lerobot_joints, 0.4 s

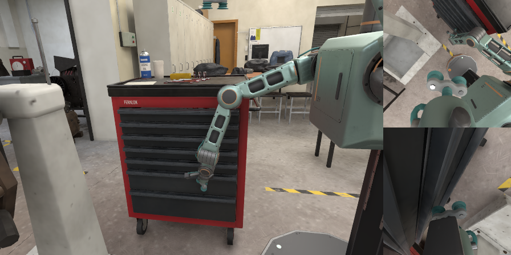R joints 75 -1 16 63 43 6 135, 541 -300 88, 21 -49 -85, -55 66 -52, 40. L joints 160 -9 51 67 74 -82 96, 452 -14 846, 5 -10 -99, -87 -49 1, 40. Torso joints 545. Camera 401 677 728, 17 -93 -32, -98 -17 -3
{"right_j1.pos": 74.7, "right_j2.pos": -0.9, "right_j3.pos": 16.1, "right_j4.pos": 62.8, "right_j5.pos": 43.4, "right_j6.pos": 6.0, "right_j7.pos": 134.8, "right_grip.pos": 100, "left_j1.pos": 160.3, "left_j2.pos": -9.0, "left_j3.pos": 51.1, "left_j4.pos": 66.6, "left_j5.pos": 74.0, "left_j6.pos": -81.6, "left_j7.pos": 95.7, "left_grip.pos": 100, "t1.pos": 544.6}

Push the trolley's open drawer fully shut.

{"right_j1.pos": 74.7, "right_j2.pos": -1.9, "right_j3.pos": 16.7, "right_j4.pos": 62.6, "right_j5.pos": 44.6, "right_j6.pos": 5.7, "right_j7.pos": 135.4, "right_grip.pos": 100, "left_j1.pos": 160.3, "left_j2.pos": -8.9, "left_j3.pos": 51.2, "left_j4.pos": 66.7, "left_j5.pos": 74.1, "left_j6.pos": -81.6, "left_j7.pos": 95.7, "left_grip.pos": 100, "t1.pos": 544.6}
